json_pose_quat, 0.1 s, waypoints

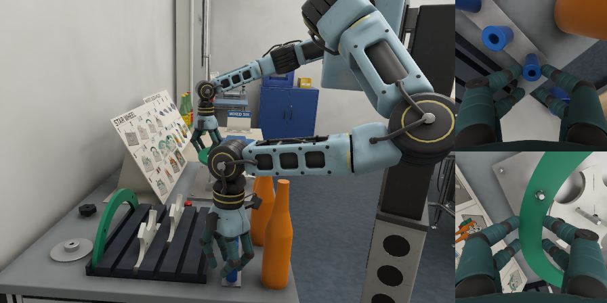R 548 -66 92, -2 -4 -100, -99 -14 3, 24, tips 19 -19 130, 19 21 130, -19 22 130, -19 -20 130. L 186 402 28, 0 0 -100, -95 31 0, 21, tips 19 20 130, 19 -18 130, -19 -16 129, -19 15 129. Base. Camera -78 879 426, 47 -83 -29, -86 -50 4
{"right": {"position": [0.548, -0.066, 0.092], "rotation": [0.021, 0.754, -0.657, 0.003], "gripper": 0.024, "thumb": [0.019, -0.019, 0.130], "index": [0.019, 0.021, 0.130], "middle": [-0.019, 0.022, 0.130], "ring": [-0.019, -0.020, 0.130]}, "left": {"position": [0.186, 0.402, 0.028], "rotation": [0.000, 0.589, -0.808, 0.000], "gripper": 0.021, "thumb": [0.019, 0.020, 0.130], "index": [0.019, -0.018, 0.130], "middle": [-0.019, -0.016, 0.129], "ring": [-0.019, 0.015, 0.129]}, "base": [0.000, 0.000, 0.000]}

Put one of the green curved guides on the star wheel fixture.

{"right": {"position": [0.548, -0.065, 0.052], "rotation": [0.024, 0.749, -0.662, 0.008], "gripper": 0.010, "thumb": [0.019, 0.003, 0.120], "index": [0.019, -0.016, 0.108], "middle": [-0.019, -0.015, 0.109], "ring": [-0.019, 0.015, 0.110]}, "left": {"position": [0.185, 0.403, 0.027], "rotation": [-0.003, 0.585, -0.811, 0.006], "gripper": 0.027, "thumb": [0.019, 0.022, 0.131], "index": [0.019, -0.022, 0.131], "middle": [-0.019, -0.016, 0.131], "ring": [-0.019, 0.016, 0.131]}}
